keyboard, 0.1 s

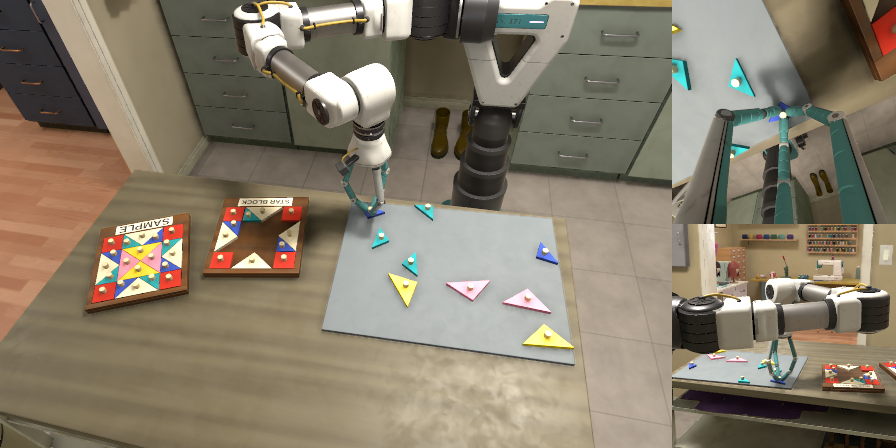R 26 732 717, 0 100 0, -34 0 94, 7, tips 0 -11 199, 7 5 199, -8 5 199. Base. Camera 758, -5 73 68, 100 7 0

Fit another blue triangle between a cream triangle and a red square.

> r3 x7
